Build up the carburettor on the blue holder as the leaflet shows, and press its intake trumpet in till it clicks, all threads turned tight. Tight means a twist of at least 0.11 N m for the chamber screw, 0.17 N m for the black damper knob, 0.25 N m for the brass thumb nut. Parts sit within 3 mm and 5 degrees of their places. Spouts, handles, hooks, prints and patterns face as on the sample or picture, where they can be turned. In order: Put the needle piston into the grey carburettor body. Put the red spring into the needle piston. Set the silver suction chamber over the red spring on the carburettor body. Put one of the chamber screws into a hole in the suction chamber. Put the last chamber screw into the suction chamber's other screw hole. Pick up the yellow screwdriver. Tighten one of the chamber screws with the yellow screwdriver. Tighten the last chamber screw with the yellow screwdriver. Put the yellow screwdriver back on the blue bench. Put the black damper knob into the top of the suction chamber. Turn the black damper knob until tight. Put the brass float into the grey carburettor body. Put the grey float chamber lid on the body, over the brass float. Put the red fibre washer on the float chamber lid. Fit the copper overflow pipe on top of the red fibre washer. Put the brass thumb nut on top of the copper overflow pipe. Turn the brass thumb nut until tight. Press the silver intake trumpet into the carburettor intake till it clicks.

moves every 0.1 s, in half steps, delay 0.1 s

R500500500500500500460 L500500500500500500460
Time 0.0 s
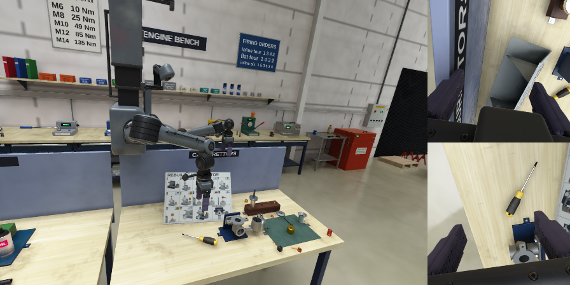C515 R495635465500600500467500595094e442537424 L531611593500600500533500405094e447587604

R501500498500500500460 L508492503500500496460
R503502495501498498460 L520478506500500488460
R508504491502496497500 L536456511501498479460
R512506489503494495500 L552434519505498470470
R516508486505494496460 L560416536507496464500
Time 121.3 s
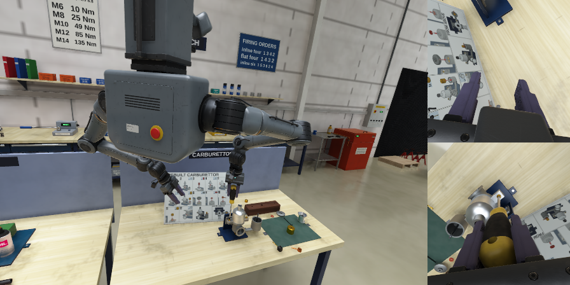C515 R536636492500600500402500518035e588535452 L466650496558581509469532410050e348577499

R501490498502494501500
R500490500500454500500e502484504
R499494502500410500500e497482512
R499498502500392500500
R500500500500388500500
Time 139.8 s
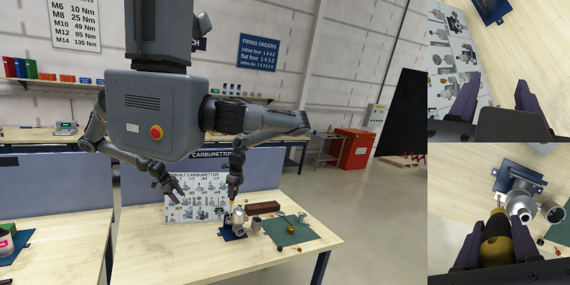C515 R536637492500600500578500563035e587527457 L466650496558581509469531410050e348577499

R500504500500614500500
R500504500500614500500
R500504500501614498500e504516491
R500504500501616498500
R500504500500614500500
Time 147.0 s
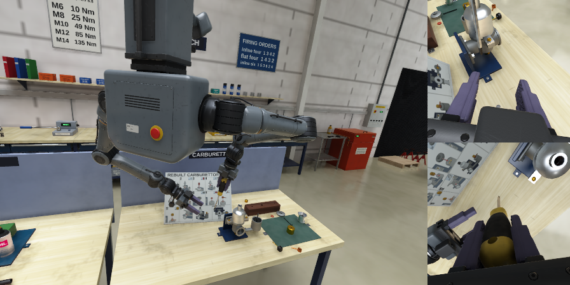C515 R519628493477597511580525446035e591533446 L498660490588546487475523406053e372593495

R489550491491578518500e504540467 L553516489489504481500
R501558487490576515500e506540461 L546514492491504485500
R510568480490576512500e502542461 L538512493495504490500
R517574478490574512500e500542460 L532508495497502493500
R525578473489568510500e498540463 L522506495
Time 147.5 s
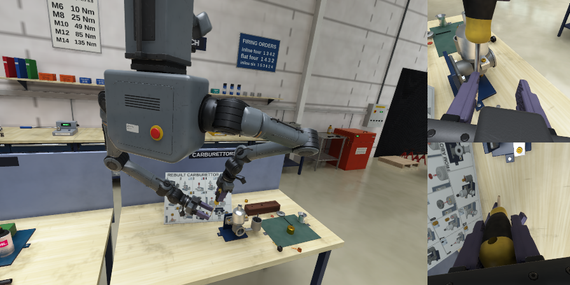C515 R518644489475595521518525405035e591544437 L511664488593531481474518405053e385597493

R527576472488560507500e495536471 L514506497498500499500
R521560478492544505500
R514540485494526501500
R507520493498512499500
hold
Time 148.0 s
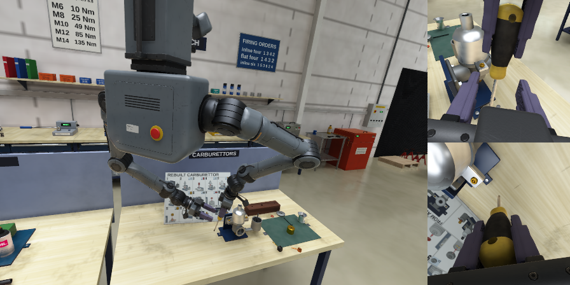C515 R523661483481595523475518405035e590551432 L513665487594529480474518405053e387598492

R501498498500500500500
R500498500
L503502499
L519506496
L539510492500498500500
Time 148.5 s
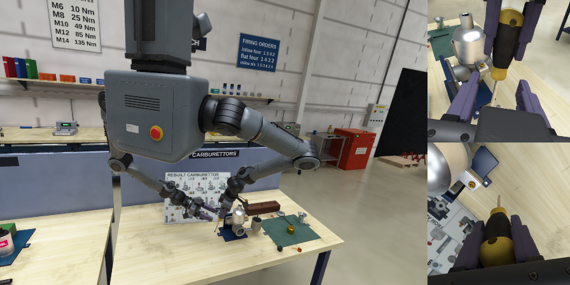C515 R523661483481595523475518405035e590551432 L514666487593530480474518405053e389598492

L550514489
L546514492500500500460
L529510495500500500460
L511504498502500501460
L500502500501500503460
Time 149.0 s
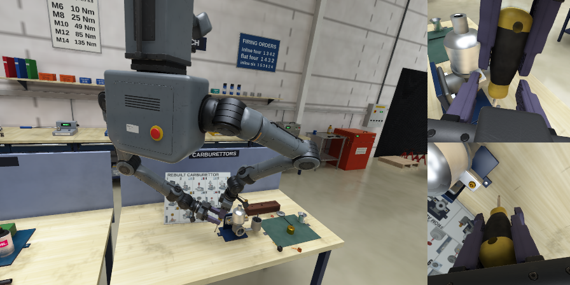C515 R524660483481595523475518405035e590551432 L524669485594529481475518405040e400600490

L499500502499500502467
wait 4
R501500498500500500516
hold
hold
hold
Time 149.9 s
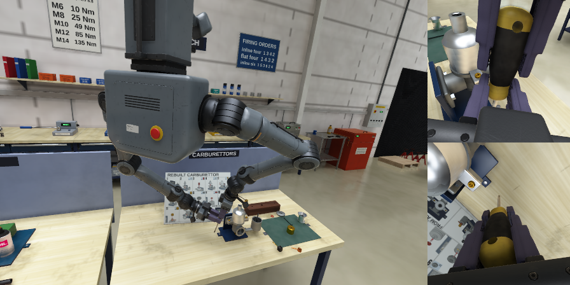C515 R523661483480595523475517405039e590551432 L524669484593530481475518405028e399600490

hold
hold
R501490498
R505474496
R511452490
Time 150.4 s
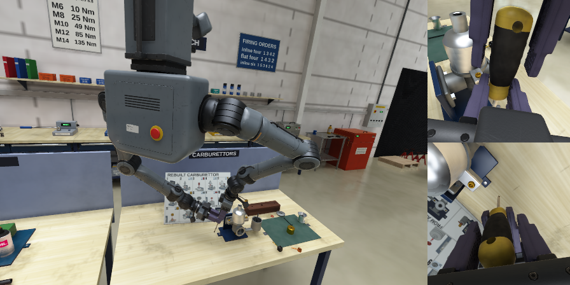C515 R524659483481595523475518405051e591550430 L524669485593530481475517405028e399600490

R515430484
R514428483
R511444486
R507466493
L500500500
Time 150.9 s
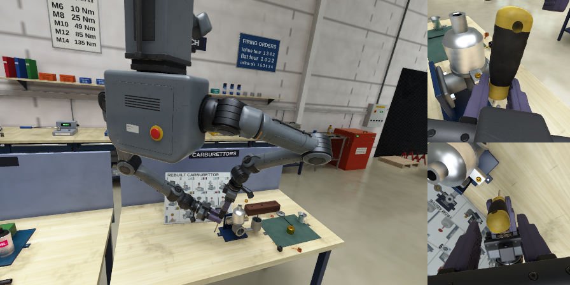C515 R527643479481595523475518405051e595541422 L524669485593530481475517405028e399600490

R500498500
hold
hold
L491508499502500516500
L479518499504500534500
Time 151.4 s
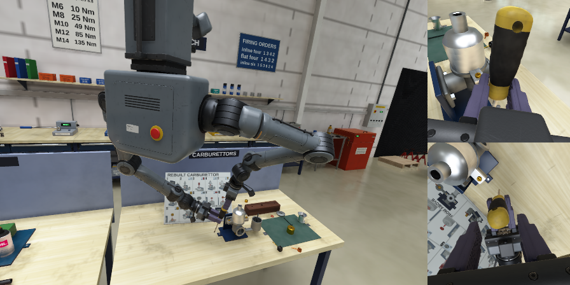C515 R527642479481595523475518405051e595541422 L524669484592535481474517405028e398600490

L466532502507498552500
L457544501508498565500
L452550500511498571500
R500500500 L450552501512496574500
L450554501512496574500
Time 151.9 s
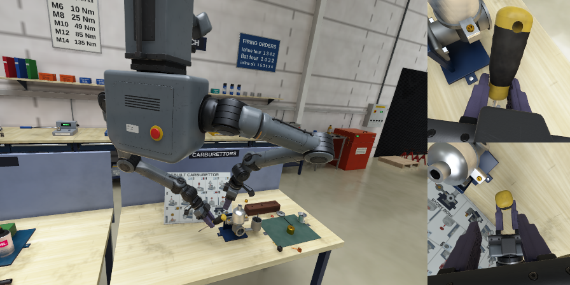C515 R527642479481595523475518405051e595541422 L512681485556582489469508405028e400598495

L448558502511496571500
L451564502512496567500
L455564500510496561500
L469550499507496540500
L486534500503498521500
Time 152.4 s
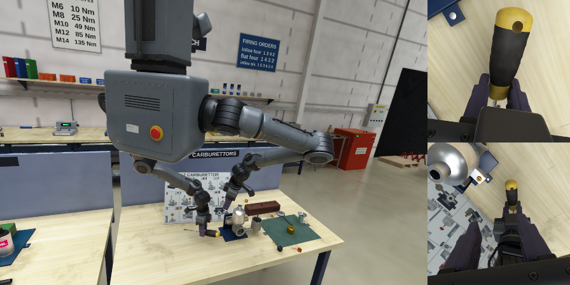C515 R528642479481595523475518405051e595541422 L500697485504600500470501404028e423596489

L490520501
hold
hold
L501500498500500500500
hold
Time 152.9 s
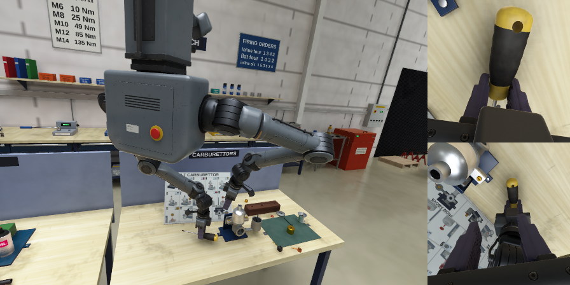C515 R527642479481595523475518405051e595541422 L499700485500600500470500404028e426596488

L501510498
L500520500
L501524498
L501524498
L500516500e516492501
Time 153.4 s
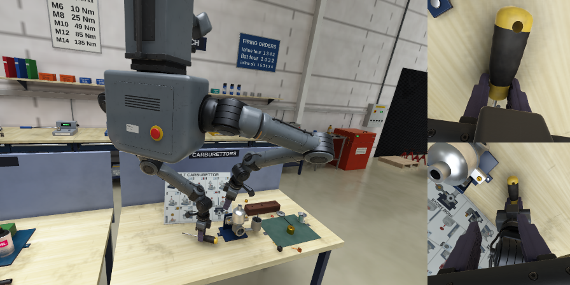C515 R527642479481595523475518405051e595541422 L499705485500600500470500404028e430595486

L499508502e511492505
Le505496503
L501502498
hold
hold
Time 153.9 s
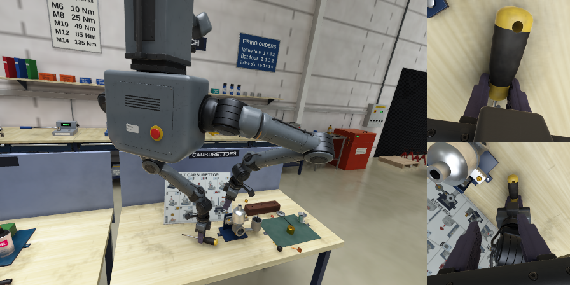C515 R527642479481595523475518405051e595541422 L499706485500600500470500404028e432594486

L500500500501502498518
hold
L498500499500500500500
hold
hold
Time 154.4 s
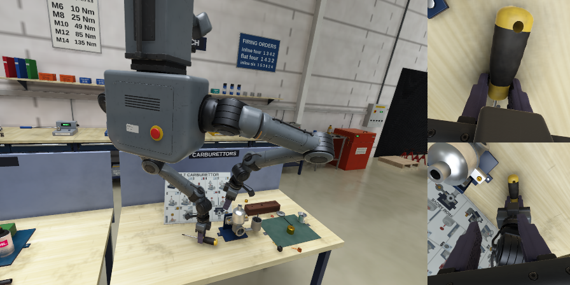C515 R527642479481595523475518405051e595541422 L499706485501600500470501405045e431594487

hold
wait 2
R514506500501504498497 L500498500
R533516500501508498500e503492485 L500496500
R558528499500516500500e503490473 L500496500
R580536502501522498500e503492462 L502494501
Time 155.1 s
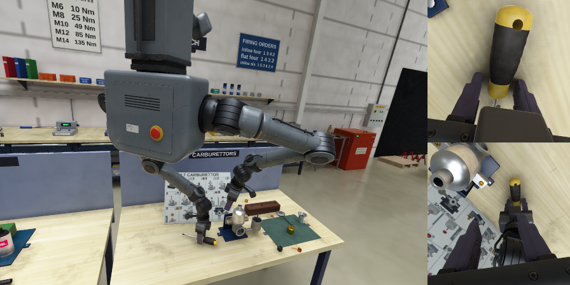C515 R532644479482595524471518406049e595539419 L499706485501600500470501405046e431594487

R594546499503526499500e502494461 L500492500
R603554499503530499500e502496468 L500490500
R608558498504532498500e499502476 L499490502
R607558500504530498500e498506484 L500488500
R605560499504530498500e496514495 L500488500
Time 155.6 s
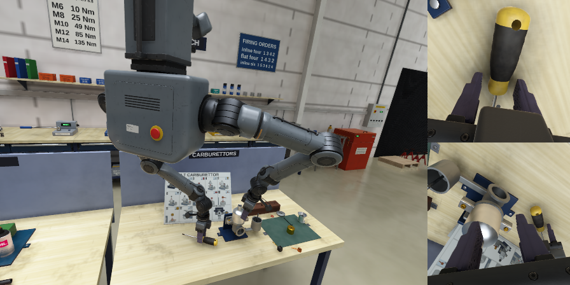C515 R563660478492595530445521419048e595540411 L499703485501600500470501405046e429594488

R605560499506530499500e495518504 L500488500
R604560498504530500500 L500490500
R603562499504530500500 L500488500
R600564500507528500500 L499488502
R598566499507528500500 L497486501
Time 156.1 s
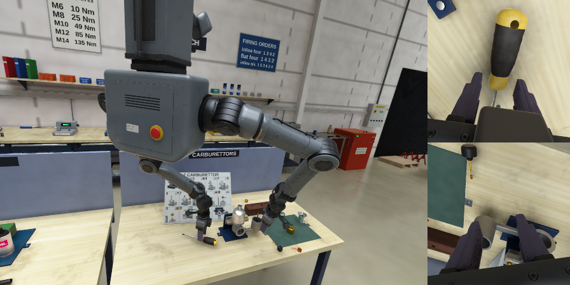C515 R589676478500594535426524437048e593547414 L499700485501600500470501405046e427595489

R587564499506524499500 L501474498
R569562499504520500500 L501462498
R542550501504514500500 L500464500
R520538499 L500474500
R507520500
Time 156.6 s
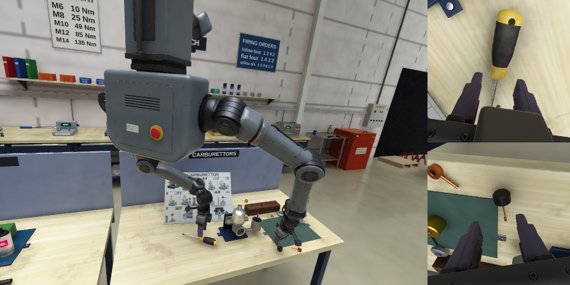C515 R607692477506592539416526453048e587561420 L499692485501600500470501405046e423596490

L500498500
hold
hold
R501518498498502499500
R502534497
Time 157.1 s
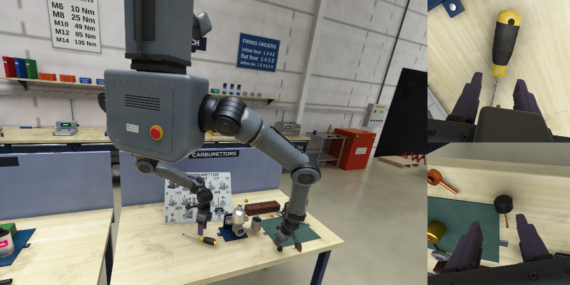C515 R608695477507592539416526453048e586563422 L499691485501600500470501405046e423596490

R498542496 L499500502
R500540496498500499460
R499526497498500499460
R500512500500500500460
hold
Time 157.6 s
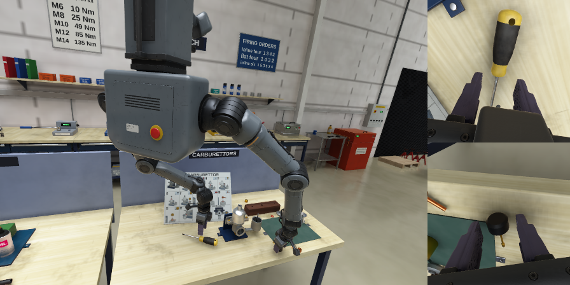C515 R608703476507592538416526453044e580571425 L499691485501600500470501405046e423596490

R500500500500500500460
R499500502500500500471
hold
hold
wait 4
R498488499
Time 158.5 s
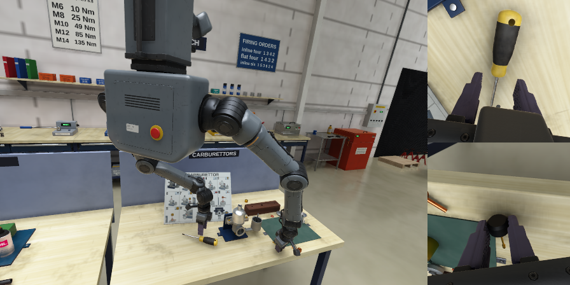C515 R608703476507592538416526453028e580571425 L499691485501600500470501405046e423596490

R497472501e524468492
R496446502502492497500e541444481
R487422506505480492500e549426465
R477400506509468487500e549414450
R465386511513458484500e541410443
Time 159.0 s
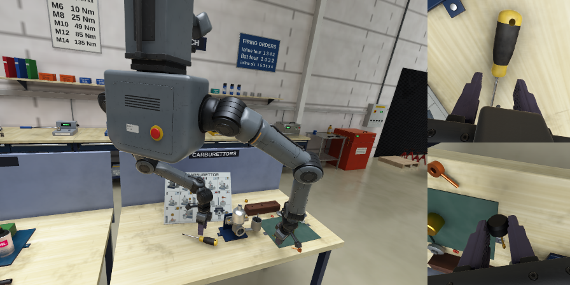C515 R605686478508590542425533443028e590554417 L499691485501600500470501405046e423596490

R454380516516448479500
R448382519518440471500
R442388520520436465500
R438390522523434460500
R438398522525434457500
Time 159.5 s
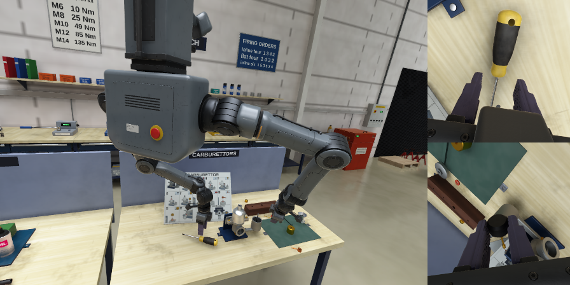C515 R590654483504580560478559423028e595534400 L499691485501600500470500405046e423596490

R438408522526436452500
R438420522526438448500
R438432522527440446500
R437444521527444444500
R438456519528448442500
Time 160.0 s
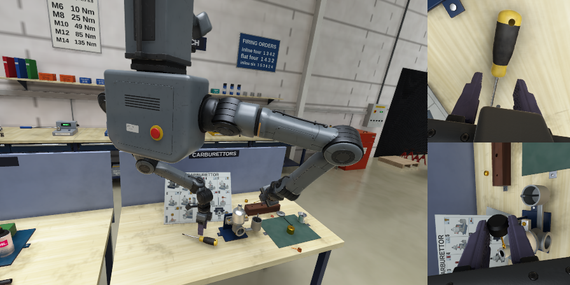C515 R571631489499560580558565451028e594529392 L499691485501600500470500405046e423596490

R437468521530450439500
R438478519530454436500
R436490518531458434500e501548546
R439504518531462434500
R448526519526468441500
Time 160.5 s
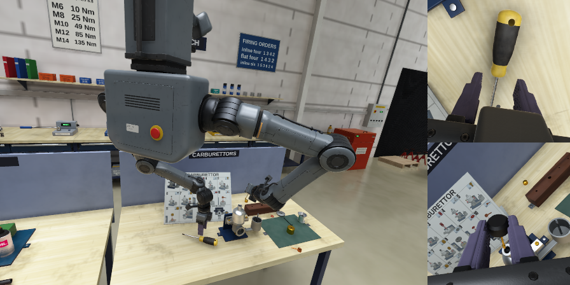C515 R556628494495541591596528493028e594540401 L499691485501600500470501405046e423596490

R456546512523476450500e480580546
R471548508516486468500
R484540502507494481500
R494522501
R499508502501498498500
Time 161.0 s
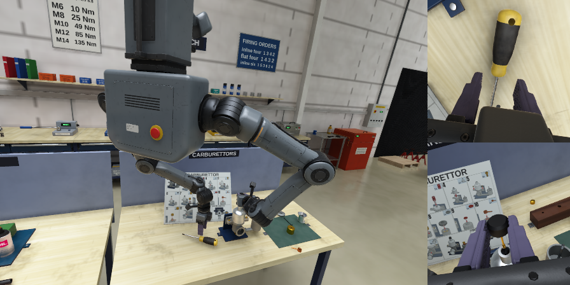C515 R549638496494531595600500507028e589556410 L499691485501600500470501405046e423596490

hold
hold
R501510498
R500522500
R500528500
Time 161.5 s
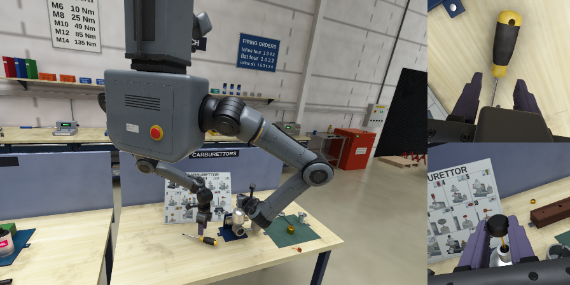C515 R549641496493531595600500508028e589557411 L499691485501600500470501405046e423596490

R502528501
R502524501
R499520502
R500524500498500499500
R500530500
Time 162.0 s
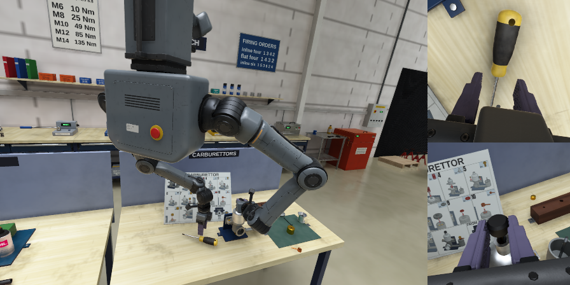C515 R549648496493531595600500508028e586562413 L499691485501600500470501405046e423596490

R498524499
R500512500
R501504498
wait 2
R501504498500500500513
hold
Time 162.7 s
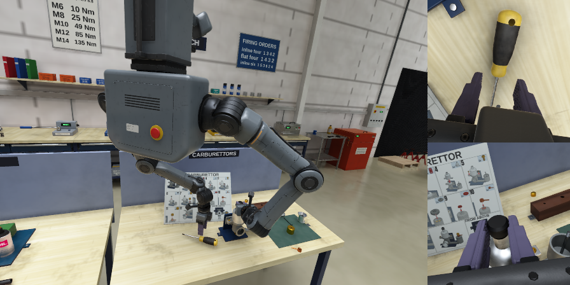C515 R549650496493531595600500508028e585565414 L499691485501600500470501405046e423596490

hold
hold
hold
hold
hold
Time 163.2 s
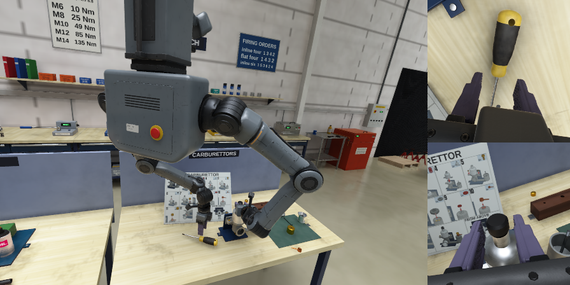C515 R549651496493531595600500508041e584565414 L499691485501600500470501405046e423596490

hold
R500486500
R500474500
R500466500
R500460500496500500504
R501462503475498494500
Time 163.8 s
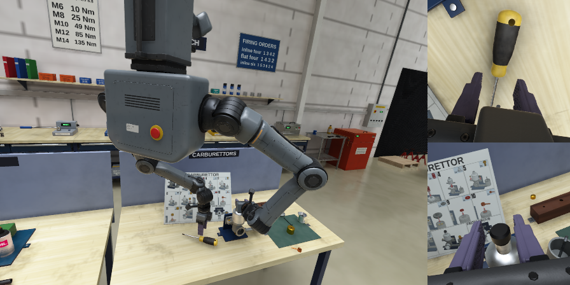C515 R549643496493535593600500508041e588559411 L499691485501600500470501405046e423596490

R501472506454494487500
R498484506445492486500
R496496502442492486500e523430501
R496502500444492488500
R500504500447490487500e512460541
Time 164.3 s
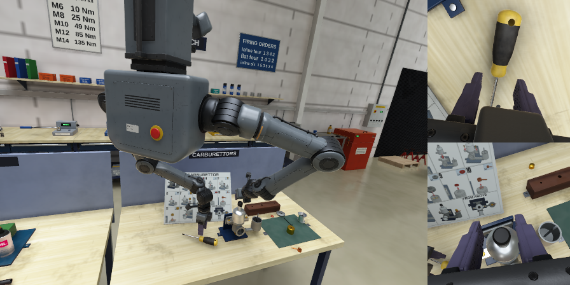C515 R548640497494573568599494515045e595539409 L499691485501600500470501405046e423596490

R501506498448490488500
R501506498447490490500
R502508497442490491500
R504510498437490490500
R504514498444490490500
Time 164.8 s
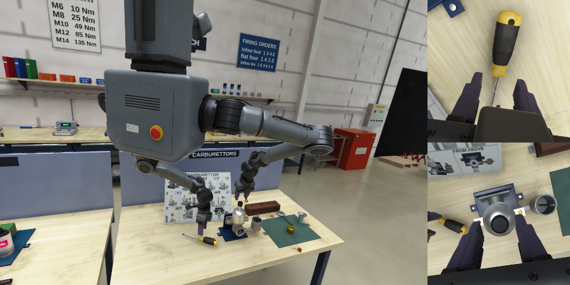C515 R549642496498598522596496529045e595535434 L499691485501600500470501405046e423596490

R499522497457492493500
R498522496471496498500
hold
hold
hold
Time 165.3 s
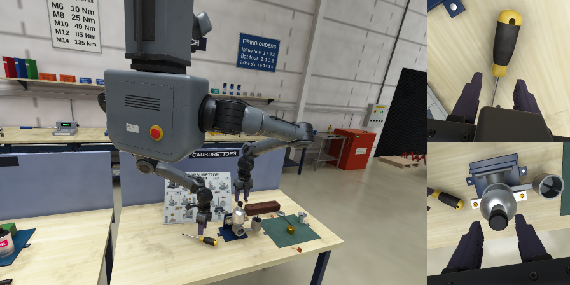C515 R549645496500600500594500533045e590536448 L499691485501600500470501405046e423596490

R499502502
R499506502500500500491
R500516500
R500522500e495506508
R498526499
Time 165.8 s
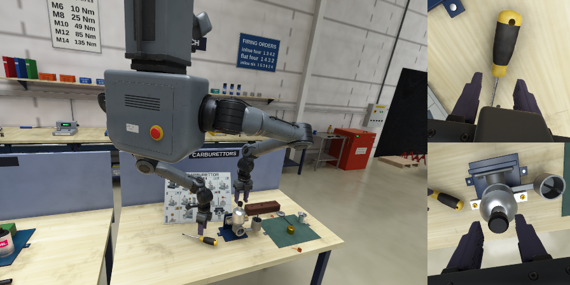C515 R549648496500600500594500533036e589537450 L499691485501600500470501405046e423596490

R499520502500500500464
R500512500
R499508502
hold
R499508502500526500500
R499508502500574500500
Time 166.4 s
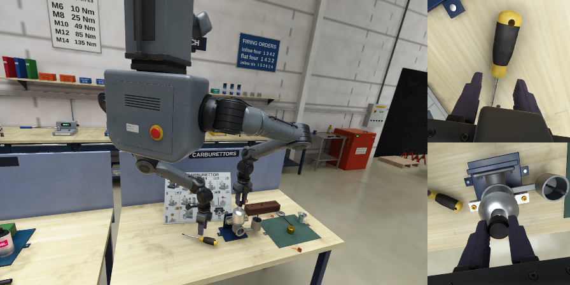C515 R549650496500600499595500530028e588539450 L499691485501600500470501405046e423596490

R499508502500606500500
R499508502501616498500
R499508502501618498500e499518490
R499508502501618498500e498516492
R499508502501618498500e498520489
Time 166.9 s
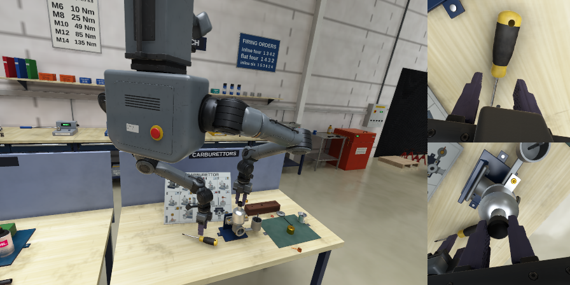C515 R549650496500600500577500436028e588543447 L499691485501600500470501405046e423596490

R499508502500618500500e498522489
R499508502500616500500e497522491
R500508500500616500500e497520491
R500508500500618500500
R500508500500618500500
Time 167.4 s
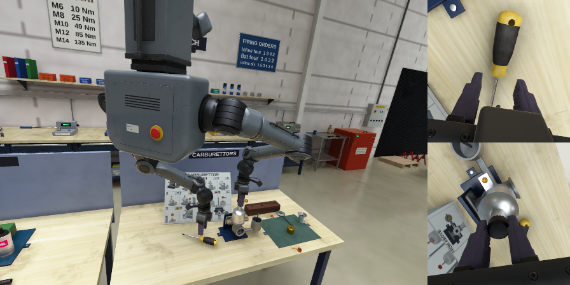C515 R549650496500600500478500402028e588548443 L499691485501600500470501405046e423596490

R500508500500618500500
R500508500500618500500
R500508500500616500500e494516494
R500508500500616500500e495512497
R500508500500618500500
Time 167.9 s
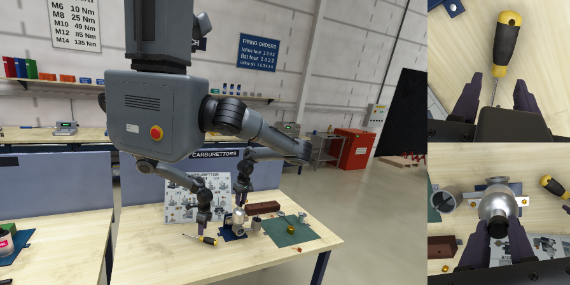C515 R549651496500600500403500476027e587552441 L499691485501600500470501405046e423596490

R500508500500618500500
R500508500500592500500
R498508499500544500500
hold
hold
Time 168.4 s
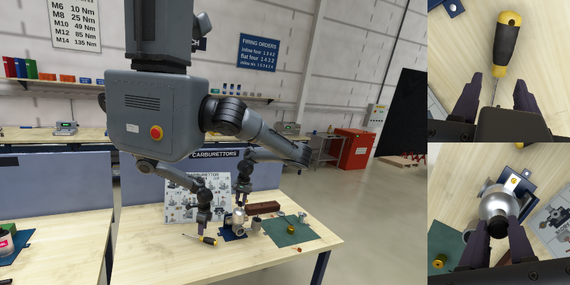C515 R549651496500600500412500548028e586555439 L499691485501600500470501405046e423596490

R498508499500500500510
R498508499500500500509
hold
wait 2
R500502500
R502498501500492500500
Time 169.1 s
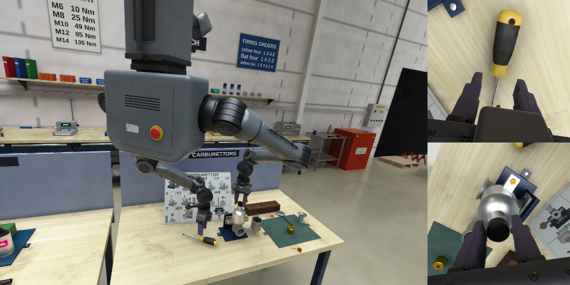C515 R549652496500600500412500548037e586556439 L499691485501600500470501405046e423596490

R500500500500452500500
R500500500500406500500
R500500500500386500500e504482512
R502498501500384500500
R500500500500384500500
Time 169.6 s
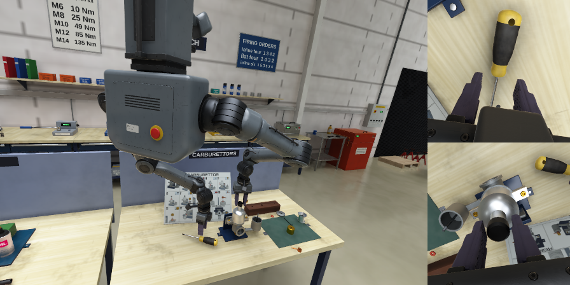C515 R549651496500600500405500469037e587552441 L499691485501600500470501405046e423596490

R500500500500382500500
R500500500500382500500e503480514
R500500500500382500500
R500500500500382500500
R500500500500384500500
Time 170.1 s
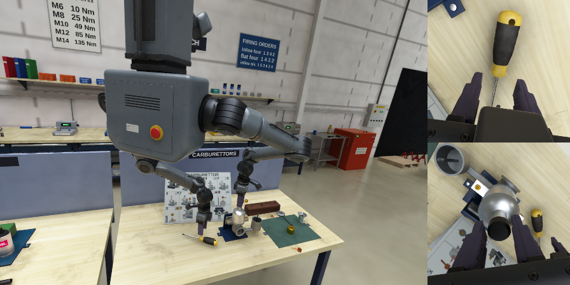C515 R549652496500600500498500400037e588548444 L499691485501600500470501405046e423596490

R499500502500384500500e503480514
R500500500500384500500
R500500500500384500500
R500500500500382500500
R500500500500382500500e500480514
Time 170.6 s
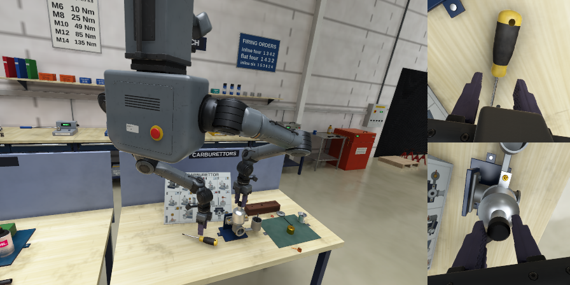C515 R549652496500600500583500444037e588543447 L499691485501600500470501405046e423596490

R500500500500384500500
R500500500500384500500
R500500500499382502500
R500500500499382502500e498474518
R500500500500384500464
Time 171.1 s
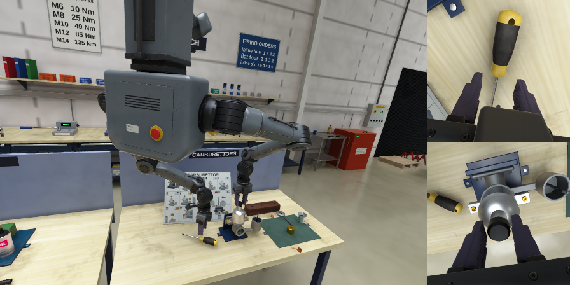C515 R549652496500600500586500551037e588538451 L499691485501600500470501405046e423596490

R500500500500384500500
R498500499500390500500
R499498502500432500500
R500498500500486500500
R500500500502546501500
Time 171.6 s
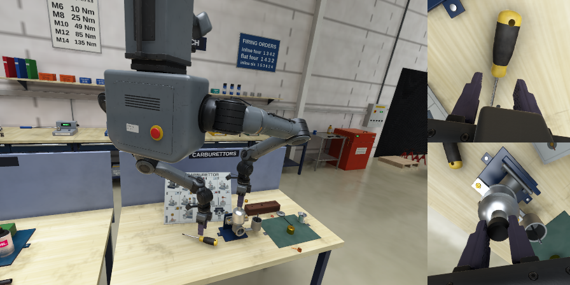C515 R549652496500600500531500595028e587534454 L499691485501600500470501405046e423596490

R500500500500594500500
R500500500500614500500e503520485
R499500502500618500500
R500500500500618500500
R500500500501616498500
